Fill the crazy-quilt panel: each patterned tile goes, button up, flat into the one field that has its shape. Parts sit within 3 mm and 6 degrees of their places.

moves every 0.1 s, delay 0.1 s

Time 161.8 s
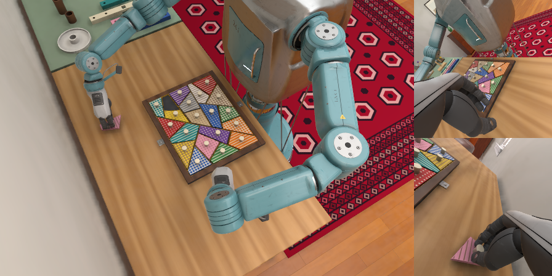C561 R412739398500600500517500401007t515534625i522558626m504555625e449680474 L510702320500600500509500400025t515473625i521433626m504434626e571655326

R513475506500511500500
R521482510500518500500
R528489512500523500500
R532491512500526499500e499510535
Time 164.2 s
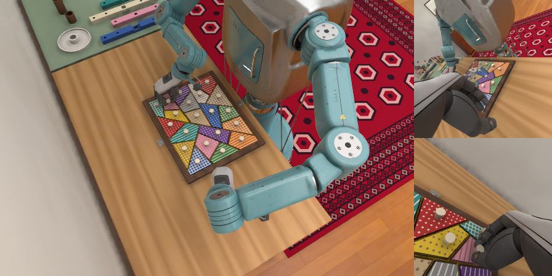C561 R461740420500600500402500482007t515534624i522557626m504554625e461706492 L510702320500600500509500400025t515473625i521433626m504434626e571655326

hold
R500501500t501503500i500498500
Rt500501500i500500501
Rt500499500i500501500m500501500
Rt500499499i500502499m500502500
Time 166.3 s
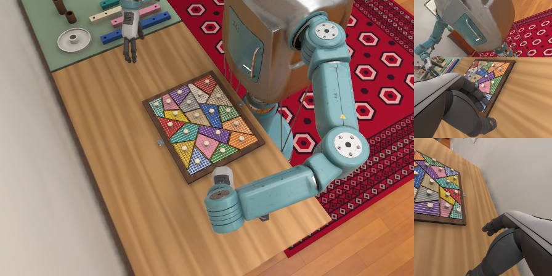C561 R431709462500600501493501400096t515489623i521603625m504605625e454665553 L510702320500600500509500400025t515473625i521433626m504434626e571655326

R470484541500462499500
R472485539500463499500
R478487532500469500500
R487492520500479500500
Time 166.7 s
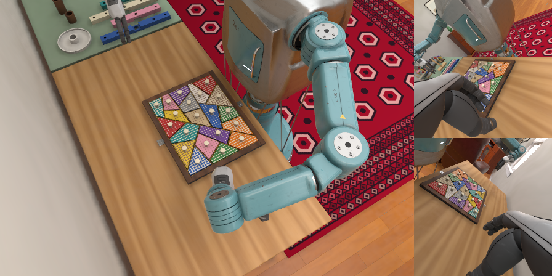C561 R420704476500600500537500407096t515488623i521606624m504606625e453664552 L510702320500600500509500400025t515473625i521433626m504434626e571655326

R494497510501489500500
hold
R500500501501499500500
hold
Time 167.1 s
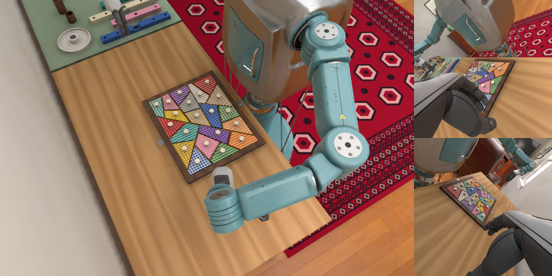C561 R417702480500600500550500413096t515488623i521606624m504606625e451664548 L510702320500600500509500400025t515473625i521433626m504434626e571655326

hold
hold
hold
hold
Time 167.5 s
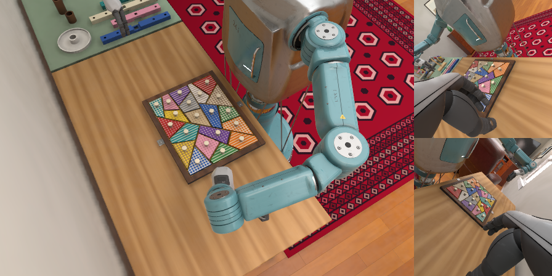C561 R417702480500600500550500414096t515488623i521606624m504606625e451664548 L510702320500600500509500400025t515473625i521433626m504434626e571655326

hold
hold
hold
hold
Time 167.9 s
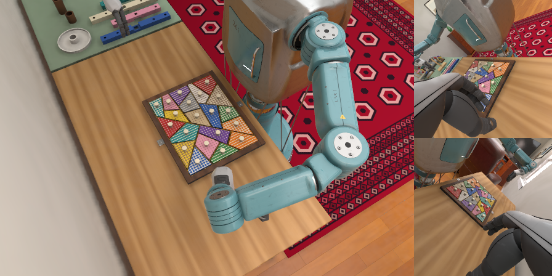C561 R417702480500600500550500414096t515488623i521606624m504606625e451664548 L510702320500600500509500400025t515473625i521433626m504434626e571655326

done
